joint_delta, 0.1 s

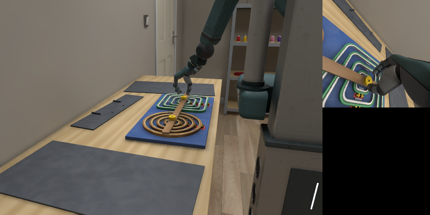R joints -55 35 119 -13 -20, 363 433 75, 20 -7 -98, 34 94 0, 31, tips 15 24 124, 21 70 125, 4 70 125. Torso joints 649. Base. Camera -752 250 400, 91 24 -34, 25 -97 0

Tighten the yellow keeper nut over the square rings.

R500527496476500501t500500500i500500500m500500500 B500500500
